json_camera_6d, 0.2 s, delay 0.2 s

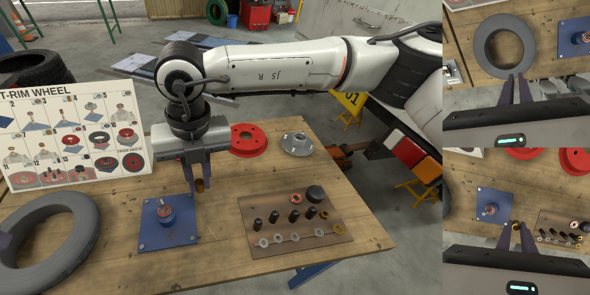R -49 81 442, 1 69 72, 98 -16 14, 21. L -397 165 344, 0 69 72, 99 -12 11, 12. Base. Camera 1359, 0 -69 -72
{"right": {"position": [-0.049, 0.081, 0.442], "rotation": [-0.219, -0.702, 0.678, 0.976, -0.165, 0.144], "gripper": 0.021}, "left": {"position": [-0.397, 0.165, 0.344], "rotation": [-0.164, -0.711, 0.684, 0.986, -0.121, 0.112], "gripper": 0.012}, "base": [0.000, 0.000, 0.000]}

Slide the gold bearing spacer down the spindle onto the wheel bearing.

{"right": {"position": [-0.138, 0.084, 0.429], "rotation": [-0.219, -0.704, 0.675, 0.976, -0.160, 0.149], "gripper": 0.010}, "left": {"position": [-0.397, 0.165, 0.343], "rotation": [-0.165, -0.711, 0.684, 0.986, -0.120, 0.112], "gripper": 0.012}, "base": [0.000, 0.000, 0.000]}
